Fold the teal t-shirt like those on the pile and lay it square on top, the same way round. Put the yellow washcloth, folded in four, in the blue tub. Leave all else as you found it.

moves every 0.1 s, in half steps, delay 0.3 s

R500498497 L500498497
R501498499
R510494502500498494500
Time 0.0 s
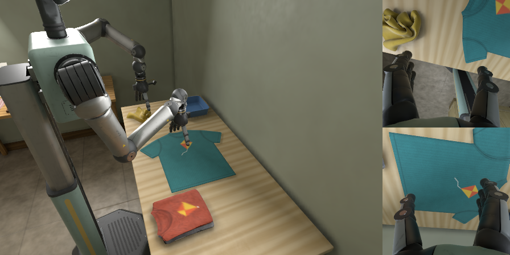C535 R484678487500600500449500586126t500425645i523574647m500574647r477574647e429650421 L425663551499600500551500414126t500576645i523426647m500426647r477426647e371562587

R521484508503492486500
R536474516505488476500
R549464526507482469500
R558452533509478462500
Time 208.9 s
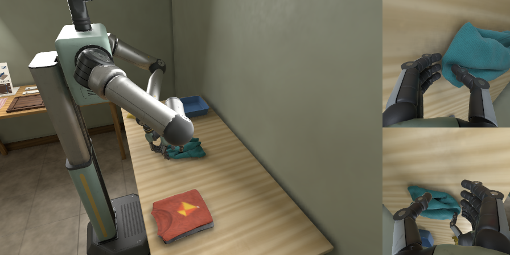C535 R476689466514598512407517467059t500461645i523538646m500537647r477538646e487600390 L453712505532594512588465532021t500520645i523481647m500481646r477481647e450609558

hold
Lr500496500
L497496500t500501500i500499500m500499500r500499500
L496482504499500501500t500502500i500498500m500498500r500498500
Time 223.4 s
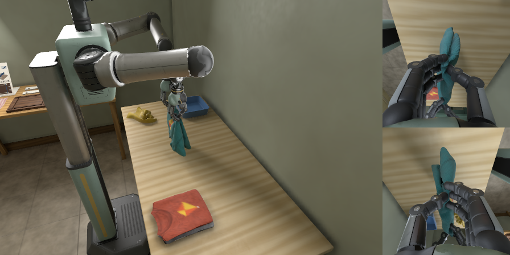C535 R481652493498600507406500466000t500495642i523505644m500512647r477504644e503556422 L468652528502600494594500535003t500507642i523494644m500486647r477493645e441555595

R499498499
hold
hold
hold
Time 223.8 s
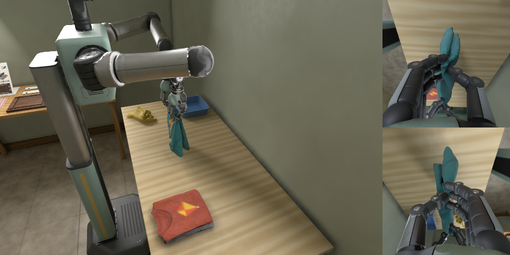C535 R481652493498600507406500466000t500495642i523505644m500512647r477504644e503556422 L468652528502600494594500535003t500507642i523494644m500486647r477493645e441555595

hold
hold
hold
hold
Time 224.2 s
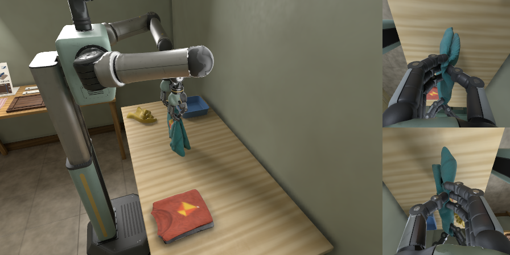C535 R481651493498600507406500466000t500495642i523505644m500512647r477504644e503556422 L468652528502600494594500535003t500507642i523494644m500486647r477493645e441555595

hold
R508498503 L508498503
R521498508 L524498508
R536498513 L538498514
R546500517 L546500517
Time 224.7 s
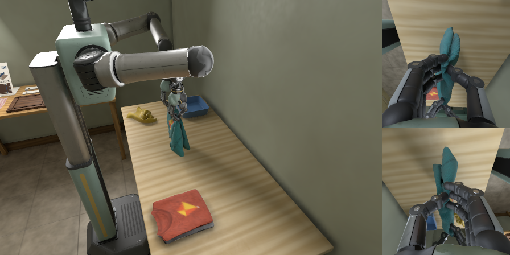C535 R481651493498600507406500466000t500495642i523505644m500512647r477504644e503556422 L468652528502600494594500535003t500507642i523494644m500486647r477493645e441555595

R552500520 L550500519500502500500
R550500519499498499500 L550498519
R549498517 L549498517
R549498517e501494516 L547498516
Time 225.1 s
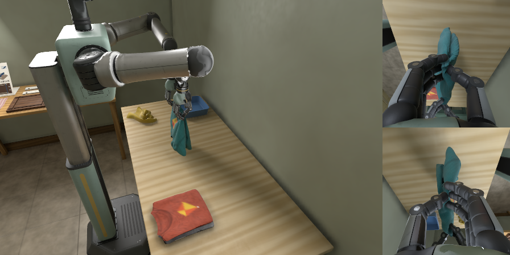C535 R490652496498600507406500466000t500495642i523505644m500512647r477504644e503556423 L477652531502600494594500535003t500507642i523494644m500486647r477493645e442555595

R547498516e499494523 L549500517
R549498517 L549500517
R547500519 L547500519
R550504519 L550502519
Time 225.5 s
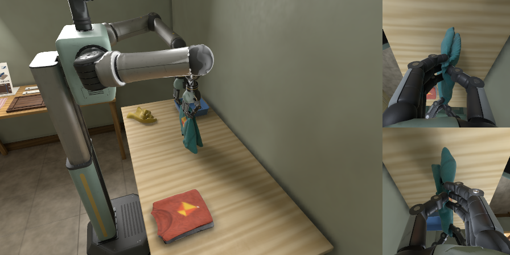C535 R501652500498600506406500465000t500495642i523505644m500512647r477504644e503555427 L489652535502600493594501534003t500507642i523494644m500486647r477493645e444555592

R553510519500500500500 L553508519
R556514522 L556514522
R554518521 L553520522
R549524517 L549524520e521510470
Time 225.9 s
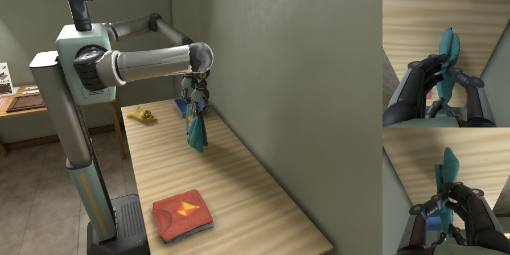C535 R513653504498600506406500465000t500495642i523505644m500512647r477504644e503556432 L500653539502600493594501534003t500507642i523494644m500486647r477493645e447556588

R536528513m500491497 L538528514e520512471
R521530508 L521530508e515520478
R500536500503500494500 L499536499502500496500e504528499
R482542492503500492500t500506498i500499500 L482540492503500492500e497528508
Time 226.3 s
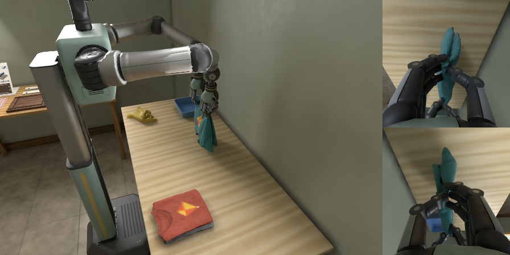C535 R525658508497600506406499465000t500495642i523505644m500512647r477504644e502560439 L512658544502600493594501534003t500507642i523494644m500486647r477493645e451558582

R469544487503502492500 L471544489503498489500
R464540487503502492500 L464542487503498489500
R460536486505500490500t500507497m500490497r500499500 L460536486503498492500
R457532486503500489500i500499500 L455530484503500492500
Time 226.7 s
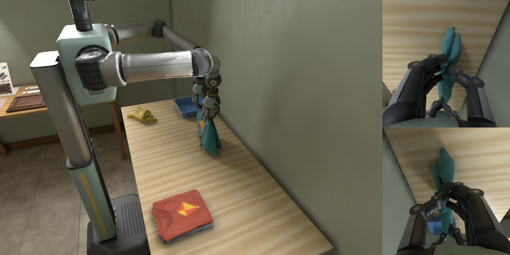C535 R524666508501600507406503465000t500495642i523504644m500512647r477504644e503565437 L511666543505600494594497534003t500507642i523494644m500486647r477493645e450564584

R453530481503502489500e501514480 L451528483503500489500
R451526483505502490500e501510483 L450528481503500489500
R451526483505500490500r500499500e501514483 L451528483503498489500
R451530483503500492500 L453530481503498492500
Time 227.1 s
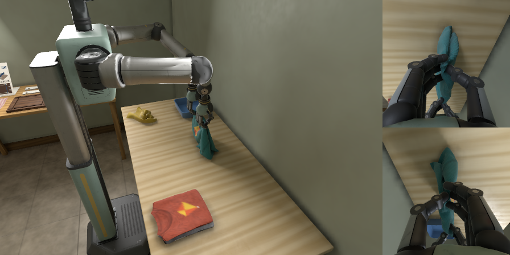C535 R516675505508599510407511466000t500496642i523503644m500513647r477503644e503569432 L503674540512599497593489534003t500507642i523494644m500486647r477493645e447568589

R455532484503500492500 L457530483503500492500
R458534484503500492500t500507497m500489497 L458534484503500492500
R460536483503500492500 L457536486503498492500
R458536484503500492500i500499500m500489496 L458536484503498492500
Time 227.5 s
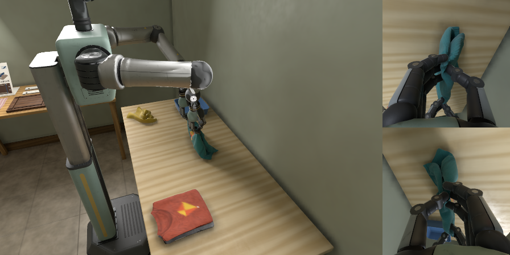C535 R506681502515598512407518467000t500496642i523503644m500513648r477502644e503573429 L493681536520598500592482535003t500507642i523494644m500486647r477493645e446573591

R460536486503502492500r500499500 L460536486503500492500
R461538484503502492500t500508496m500488496 L460536486503500492500e500526494
R460538486503500492500 L460538486503500492500
R462538486503500492500i500499500 L462538486503500492500
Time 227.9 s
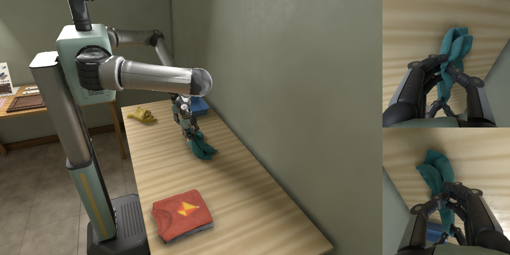C535 R498689499521597515409525468000t500496643i523503644m500512648r477502644e503579428 L485689533526597502590475535003t500507642i523494644m500486647r477493644e445579590

R464540487502500493500 L462540486502500493500
R464540487502500493500 L464540487502500493500
R464542487505500493500t500509496 L464540487502498493500
R464540487505502493500 L465540486502498493500e489546491
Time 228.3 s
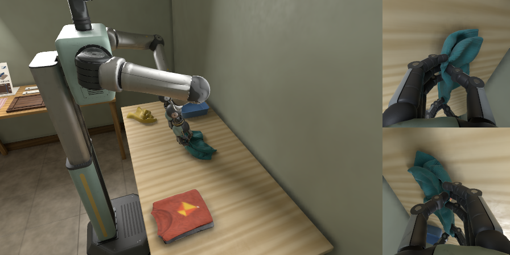C535 R490698496527595517410531469000t500496643i523502644m500512648r477502644e501587429 L477698531531595504589469534003t500507642i523494644m500486647r477493644e445586588

R465542486503502494500e485544498 L465542489503500494500e480554496
R467542487502500496500r500499500e482548489 L466542490502500496500e480548496
R471538489e483540491 L469538490e486536494
R475534491m500487495e487530498 L474534489e485534495
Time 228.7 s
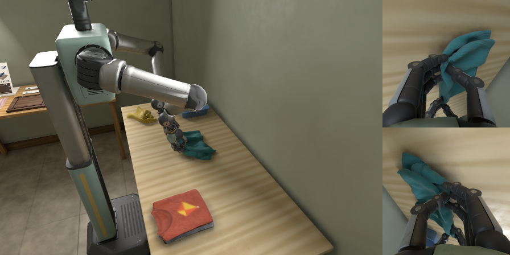C535 R483707493532593519412536470000t500496643i523501644m500512648r477501644e498596429 L470707528536593506587464534003t500507642i523494644m500486647r477493644e442597587

R481528491i500499500r500499499e490522498 L482526492e482532501
R486520494e490520493 L486520497e483524502
R492508497 L490510498e490512501
hold
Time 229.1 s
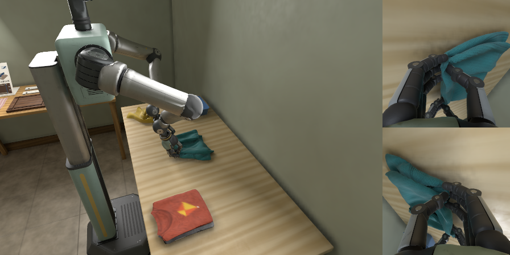C535 R477715491533593519412537470000t500496643i523501644m500513648r477501644e495603428 L464715526537593506586463534003t500507642i523494644m500486647r477493644e439604586

hold
hold
hold
hold
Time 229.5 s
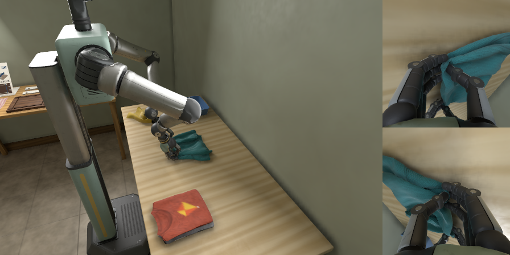C535 R476717490533593519412537470000t500496643i523500644m500513648r477500644e495605427 L463717525537593506586463534003t500507642i523494644m500486647r477493644e437606586

R499498501
hold
R500500500
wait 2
R493494498 L494494497501500499500
R489490497t500505497i500502500m500489496r500502501 L490490495t500497499i500499501m500507498r500500501
R489488497t500497500i500507501m500495497r500508502 L490488495t500505501i500493501m500501499r500494501
